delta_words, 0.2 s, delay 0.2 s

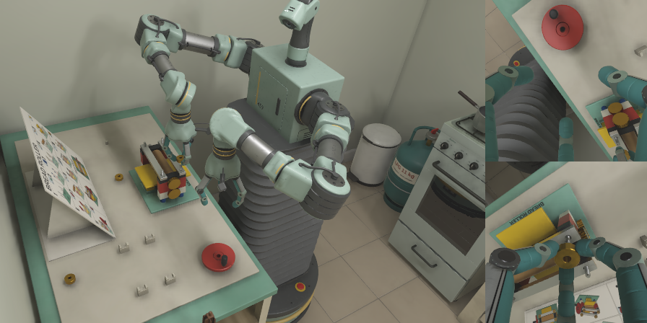R -117 842 1031, 1 100 0, -50 1 -87, 21, tips 0 -17 147, 17 10 147, -16 10 147. L 15 793 819, 0 100 0, -87 0 -50, 78, tips 0 47 146, 40 -24 147, -41 -23 147. Base. Camera 1847, 6 63 77, 100 -9 0

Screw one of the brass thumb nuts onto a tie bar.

R down 2 tipaway 0 close 15t500511495i486491493m514491492 L right 0 tipaway 0 open 1t500500500i500500500m499500500 B500500500
